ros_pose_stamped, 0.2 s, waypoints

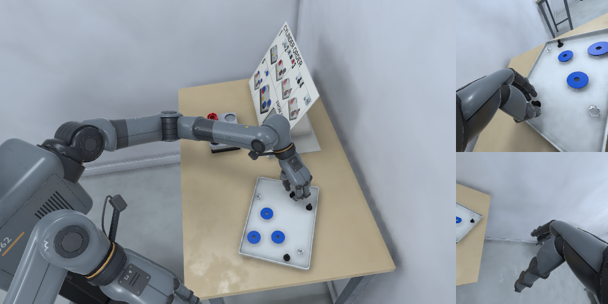R 505 -3 309, 0 0 -100, 100 0 0, 96, tips 17 -13 122, 29 106 123, 6 107 125, -18 107 121. L 598 461 30, 0 0 -100, -91 43 0, 22, tips 17 -27 124, 25 -66 125, 6 -66 125, -13 -40 67. Base. Camera 725 -72 915, -34 53 -78, 89 45 -9
right_pose: {position: {x: 0.5050, y: -0.0031, z: 0.3090}, orientation: {x: -0.707, y: -0.707, z: 0.000, w: 0.001}}
right_gripper: {position: 0.0960}
right_thumb: {thumb_x: 0.0169, thumb_y: -0.0127, thumb_z: 0.1219}
right_index: {index_x: 0.0291, index_y: 0.1060, index_z: 0.1235}
right_middle: {middle_x: 0.0056, middle_y: 0.1070, middle_z: 0.1246}
right_ring: {ring_x: -0.0180, ring_y: 0.1068, ring_z: 0.1211}
left_pose: {position: {x: 0.5979, y: 0.4611, z: 0.0303}, orientation: {x: -0.536, y: 0.844, z: -0.002, w: 0.000}}
left_gripper: {position: 0.0222}
left_thumb: {thumb_x: 0.0169, thumb_y: -0.0272, thumb_z: 0.1239}
left_index: {index_x: 0.0252, index_y: -0.0658, index_z: 0.1251}
left_middle: {middle_x: 0.0056, middle_y: -0.0660, middle_z: 0.1251}
left_ring: {ring_x: -0.0131, ring_y: -0.0404, ring_z: 0.0665}
base: {forward: 0.0000, left: 0.0000, turn_left: 0.000}

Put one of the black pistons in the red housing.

right_pose: {position: {x: 0.5050, y: -0.0030, z: 0.3091}, orientation: {x: -0.707, y: -0.707, z: 0.000, w: 0.000}}
left_pose: {position: {x: 0.5979, y: 0.4611, z: 0.0306}, orientation: {x: -0.536, y: 0.844, z: -0.002, w: 0.000}}
left_gripper: {position: 0.0092}
left_thumb: {thumb_x: 0.0169, thumb_y: -0.0341, thumb_z: 0.1239}
left_index: {index_x: 0.0242, index_y: -0.0585, index_z: 0.1247}
left_middle: {middle_x: 0.0056, middle_y: -0.0597, middle_z: 0.1246}
left_ring: {ring_x: -0.0132, ring_y: -0.0406, ring_z: 0.0664}
base: {forward: 0.0001, left: 0.0000, turn_left: 0.000}
